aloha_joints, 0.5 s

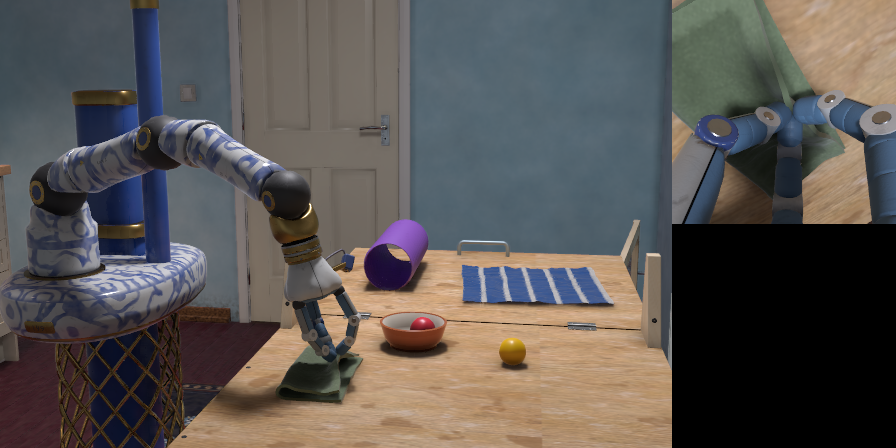R joints -67 66 -15 43 24 60 21, 368 627 46, 0 26 -97, 85 50 14, 1, tips 0 -3 146, 14 8 142, -3 7 148. Torso joints 526. Camera 1616 922 484, -96 -22 -18, -22 98 -2
[-1.163, 1.147, -0.264, 0.747, 0.418, 1.056, 0.365, 0.01, 0.000, -0.003, 0.146, 0.014, 0.008, 0.142, -0.003, 0.007, 0.148, 0.526]

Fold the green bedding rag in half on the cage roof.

[-1.155, 1.174, -0.256, 0.695, 0.421, 1.069, 0.366, 0.03, 0.000, 0.003, 0.142, 0.011, 0.006, 0.142, 0.008, -0.003, 0.139, 0.526]
